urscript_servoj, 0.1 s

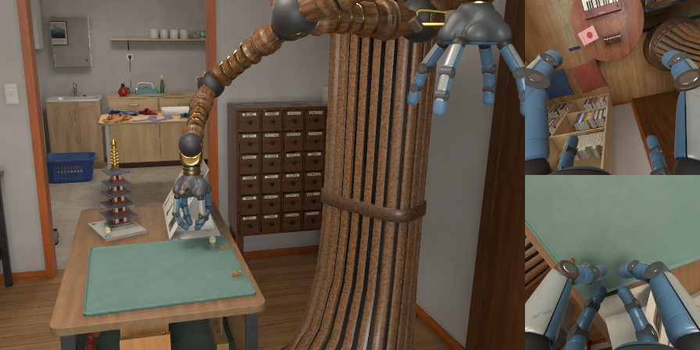R joints 90 62 -131 114 45 -71 143, 400 -385 97, -2 -1 -100, -17 -99 2, 34, tips 0 -27 179, 27 0 179, 0 26 179, -27 0 179. L joints -15 88 74 118 -96 -105 -13, 471 564 607, 0 0 -100, 0 -100 0, 195, tips 0 110 179, 110 0 179, 0 -110 179, -110 0 179. Torso joints 600. Base. Camera 1467 983 721, -69 -67 -25, -70 72 1
servoj([1.5743, 1.0839, -2.2926, 1.9983, 0.7858, -1.2466, 2.4956]) # right
rq_move(211) # right
set_thumb([0.000, -0.027, 0.179]) # right
set_index([0.027, 0.000, 0.179]) # right
set_middle([0.000, 0.026, 0.179]) # right
set_ring([-0.027, 0.000, 0.179]) # right
servoj([-0.2648, 1.5424, 1.2837, 2.0518, -1.6813, -1.8351, -0.2270]) # left
rq_move(0) # left
set_thumb([0.000, 0.110, 0.179]) # left
set_index([0.110, 0.000, 0.179]) # left
set_middle([0.000, -0.110, 0.179]) # left
set_ring([-0.110, 0.000, 0.179]) # left
set_torso([0.600])
set_base([0.000, 0.000, 0.0000])

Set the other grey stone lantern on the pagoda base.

servoj([1.6074, 1.0639, -2.3577, 2.0580, 0.7153, -1.2528, 2.5551]) # right
set_middle([0.000, 0.027, 0.179]) # right
servoj([-0.2647, 1.5444, 1.2810, 2.0509, -1.6839, -1.8363, -0.2269]) # left
set_torso([0.599])
set_base([0.000, 0.000, -0.0003])
